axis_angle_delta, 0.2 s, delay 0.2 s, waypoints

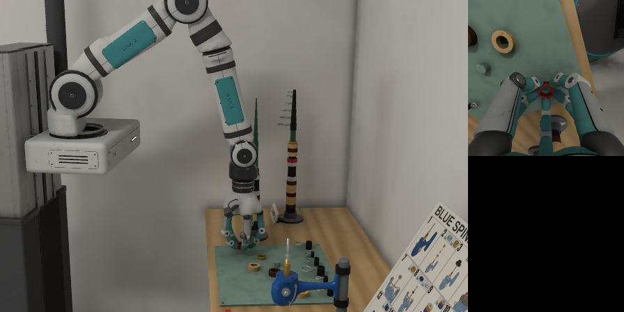R 476 74 34, 0 0 -100, -34 94 0, 27, tips 0 -22 147, 21 -7 146, 13 17 147, -13 18 147, -21 -7 147. Camera 629 -1504 681, -11 96 -25, 99 11 1

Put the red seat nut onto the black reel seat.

position: -0.1 1.0 9.0; rotation: 0.93 0.07 -0.36 0.6; gripper: 1.4; thumb: 0.0 0.3 -0.2; index: -0.4 0.1 -0.2; middle: -0.4 -0.5 -0.3; ring: 0.4 -0.5 -0.3; little: 0.5 0.2 -0.3
